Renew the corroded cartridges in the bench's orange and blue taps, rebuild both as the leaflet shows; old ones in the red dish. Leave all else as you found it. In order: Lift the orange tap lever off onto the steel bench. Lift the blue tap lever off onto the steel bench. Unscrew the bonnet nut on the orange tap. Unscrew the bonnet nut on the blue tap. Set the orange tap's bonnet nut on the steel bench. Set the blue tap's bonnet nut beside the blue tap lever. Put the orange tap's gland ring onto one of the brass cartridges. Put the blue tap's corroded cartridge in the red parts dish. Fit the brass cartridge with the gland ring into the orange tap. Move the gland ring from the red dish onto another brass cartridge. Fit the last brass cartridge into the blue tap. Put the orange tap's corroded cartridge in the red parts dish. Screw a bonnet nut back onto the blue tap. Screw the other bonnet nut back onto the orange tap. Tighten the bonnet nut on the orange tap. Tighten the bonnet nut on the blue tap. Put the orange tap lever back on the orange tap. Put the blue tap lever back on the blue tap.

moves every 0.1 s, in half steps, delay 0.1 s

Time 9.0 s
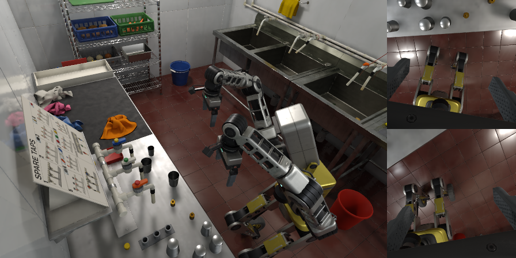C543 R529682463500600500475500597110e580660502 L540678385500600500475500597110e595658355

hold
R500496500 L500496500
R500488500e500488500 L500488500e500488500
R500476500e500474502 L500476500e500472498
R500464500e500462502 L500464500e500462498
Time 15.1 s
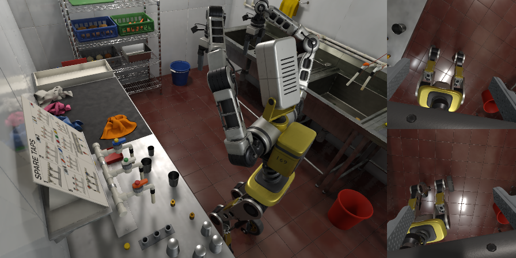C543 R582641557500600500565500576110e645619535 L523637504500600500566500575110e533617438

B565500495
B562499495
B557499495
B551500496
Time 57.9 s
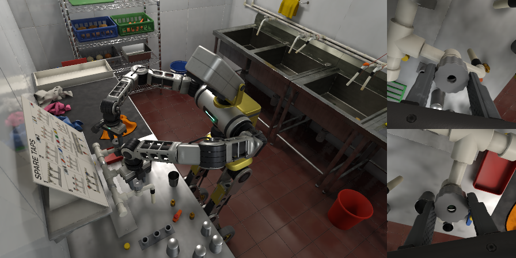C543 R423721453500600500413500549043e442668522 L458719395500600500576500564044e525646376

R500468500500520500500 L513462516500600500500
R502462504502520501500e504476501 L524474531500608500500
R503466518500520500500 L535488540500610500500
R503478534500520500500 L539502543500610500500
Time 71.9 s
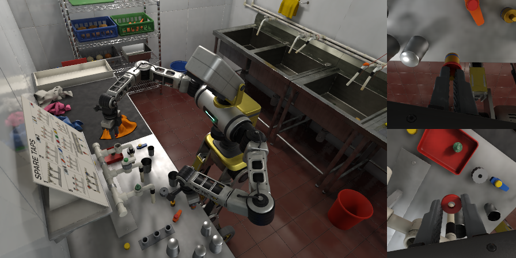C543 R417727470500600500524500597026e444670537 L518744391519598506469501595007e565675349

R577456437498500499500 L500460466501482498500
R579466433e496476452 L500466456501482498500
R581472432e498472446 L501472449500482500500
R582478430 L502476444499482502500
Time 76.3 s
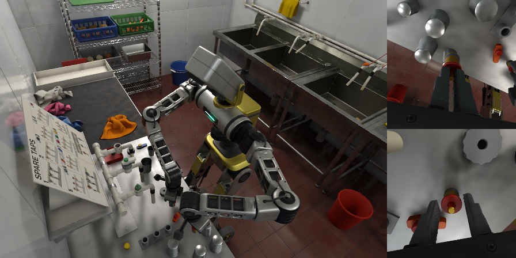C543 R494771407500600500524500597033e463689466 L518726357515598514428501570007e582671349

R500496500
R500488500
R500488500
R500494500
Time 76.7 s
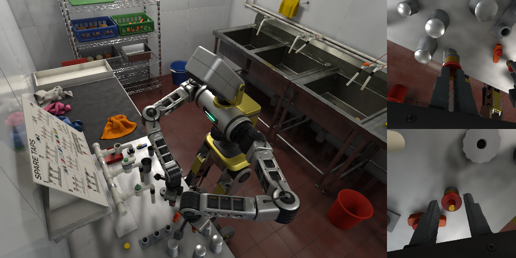C543 R494770407500600500524500597033e463688466 L518726357515598514428501570007e582671349

hold
R499500502502500501466
hold
R500500500
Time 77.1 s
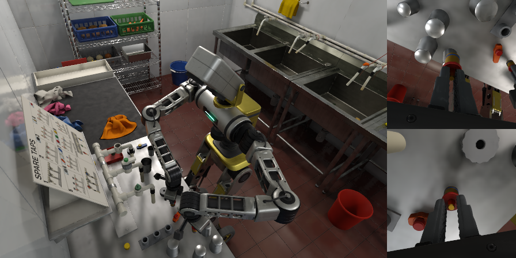C543 R494770407500600500524500597008e463688466 L518726357515598514428501570007e582671349

hold
hold
hold
R500488500
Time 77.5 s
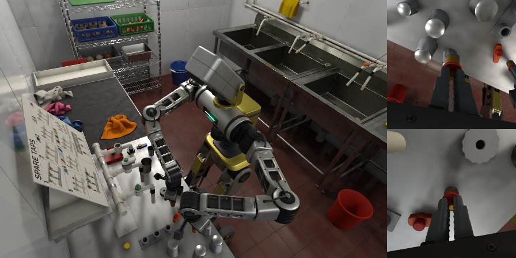C543 R494770407500600500524500597007e463688466 L518726357515598514428501570007e582671349

R500470500
R500444500
R500420500
R500402500
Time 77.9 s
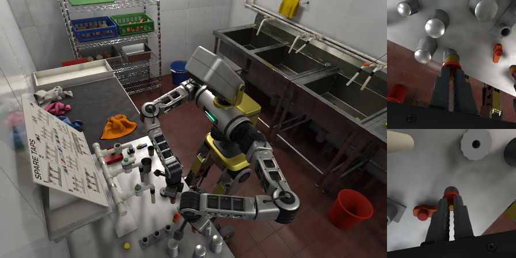C543 R494758407500600500524500597007e461681467 L518726356515598514428501570007e582671349

R496394502500498500500
R478398513500492500500
R460406526500484500500
R442418538501480498500
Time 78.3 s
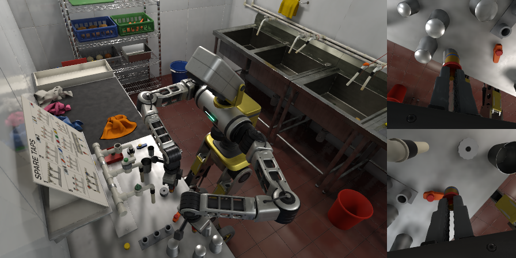C543 R489736410500600500517500598007e457669473 L518726356515598514428501570007e582671349

R431428544501476498500
R427434546500474500500
R426434548502474501500
R426434548502476501500
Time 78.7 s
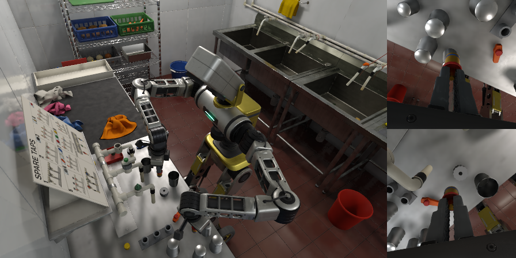C543 R476722418500600500501500600007e451664484 L518726357515598514428501570007e582671349

R427434546500476500500
R425438549500476500500
R422444549502474501500
R418464551502474501500
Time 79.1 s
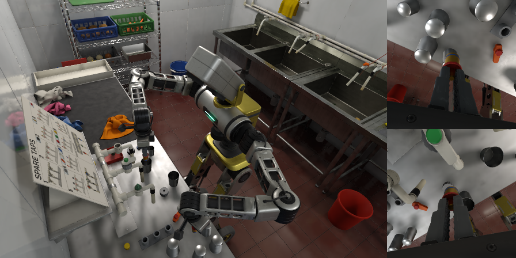C543 R459708429500600499482501598007e446659499 L518726357515598514428501570007e582671349

R415486554500476500500e488502558
R413506557501476498500e489510556
R410516558500474500500e491516555
R410522558502474501500
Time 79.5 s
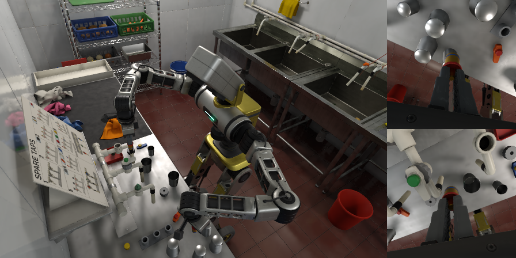C543 R438706443501600500461501592007e443661514 L518726357515598514428501570007e582671349

R415520554502478501500
R437516541500482500500
R460510526499488502500
R481504513
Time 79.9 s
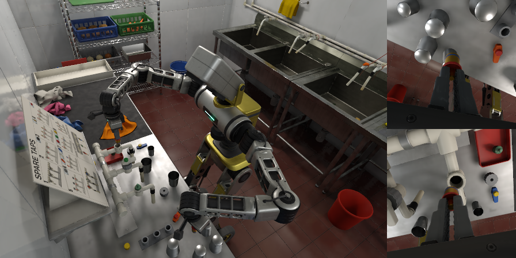C543 R424710452501600500450501586007e443664520 L518726357515598514428501570007e582671349

R495500503502498501500
hold
hold
R501512498
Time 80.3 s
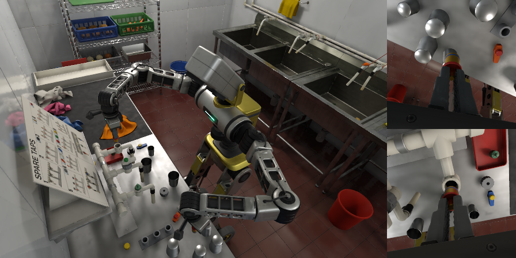C543 R423710453500600500448500585007e443664521 L518726356515598514428501570007e582671349

R501526498
R500530500
R500524500
R500522500
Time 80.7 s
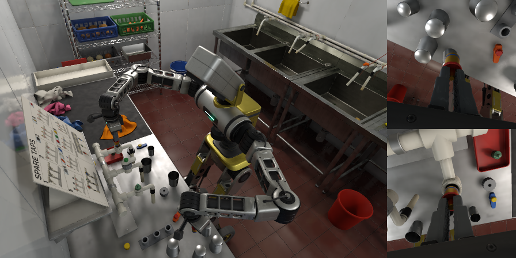C543 R423715452500600500448500585007e442666521 L518726357515598514428501570007e582671349

R500522500
R500520500
R500520500
R500518500
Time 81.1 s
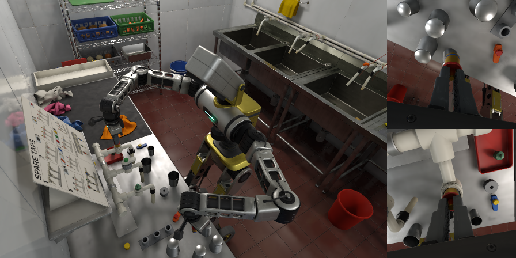C543 R423721452500600500448500585007e442669522 L518726357515598514428501570007e582671349

R500516500
hold
R500504500
hold
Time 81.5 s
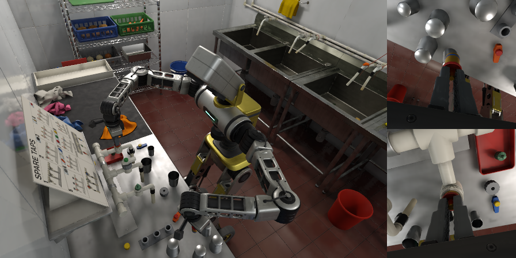C543 R423722452500600500448500585007e442669522 L518726357515598514428501570007e582671349

hold
R500506500500500500518
hold
hold
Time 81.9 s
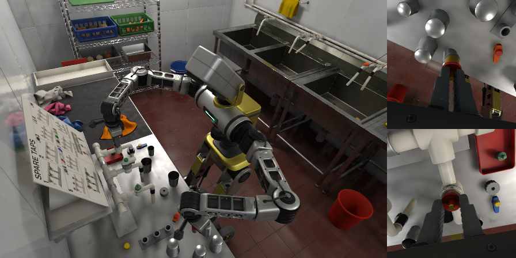C543 R423723452500600500448500585025e442670522 L518726357515598514428501570007e582671349

hold
R500492500
R500476500
R506462490499498502500
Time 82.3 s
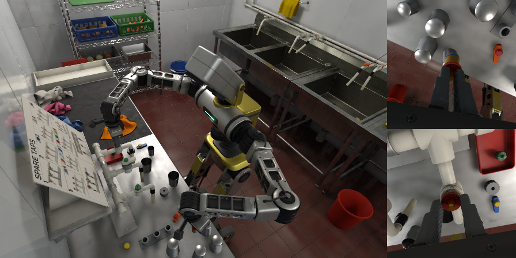C543 R423721452500600500448500586025e442669522 L518726357515598514428501570007e582671349

R516456472495492506500
R530460449491486511500
R543466427490482515500
R552478413487478518500e506480450
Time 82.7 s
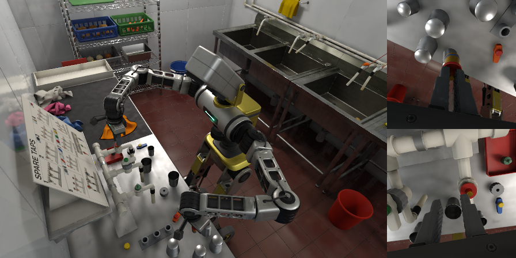C543 R429712442492600494440500580025e442665516 L518726357515598514428501570007e582671349

R553488409485478518500e508480447
R553494409484478516500e508492447
R555498410484478516500e509498442
R556500409483478514500e512500442
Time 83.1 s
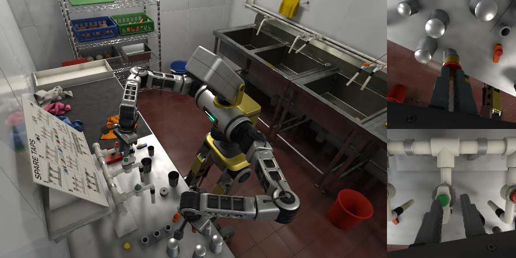C543 R441710422482596481428500569025e444662504 L518726357515598514428501570007e582671349

R556502409483476514500e515502442
R555504410481478513500e516504443
R553504412481478513500
R545504425483480511500
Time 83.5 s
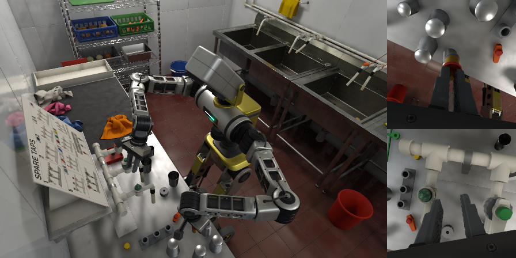C543 R451711404477592467418500557025e447663494 L518726356515598514428501570007e582671349

R531504448485484508500
R516502472491490505500
R506500490
hold
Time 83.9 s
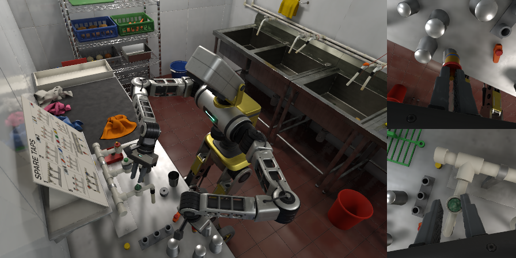C543 R457711394476587457413500549025e450664487 L518726357515598514428501570007e582671349

hold
hold
hold
R499512502
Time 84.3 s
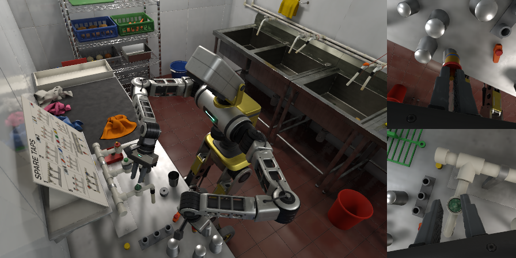C543 R457711394476587457413500549025e450664487 L518726357515598514428501570007e582671349

R500526503497498500500
R502538501
R500542500500500500500
R500536500
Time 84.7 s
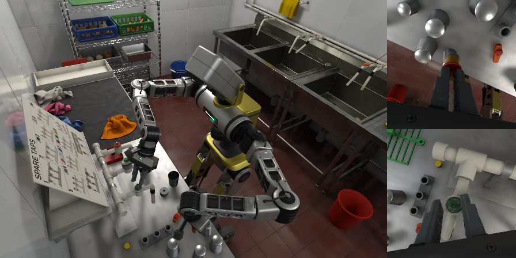C543 R457719394476586456412500548025e449668487 L518726357515598514428501570007e582671349

R499524502
hold
R500502500
hold
